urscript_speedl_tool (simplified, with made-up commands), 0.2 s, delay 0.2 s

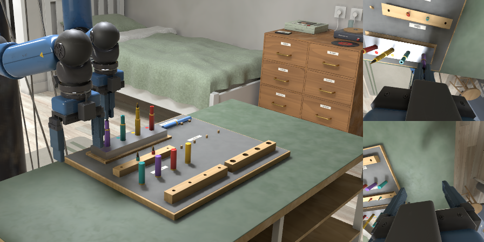R -213 459 1010, 0 100 0, -68 0 -73, 94. L -200 503 1350, 0 100 0, -68 0 -73, 8. Base. Camera 1474, 1 36 93, 100 -3 0

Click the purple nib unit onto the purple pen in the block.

right: speedl(in_tool([0.000, 0.000, 0.000, 0.00, 0.00, 0.00]), a=5)
right: rq_move(0)
left: speedl(in_tool([-0.001, -0.003, 0.022, 0.00, 0.00, 0.00]), a=5)
left: rq_move(254)
set_base([0.000, 0.000, 0.00])
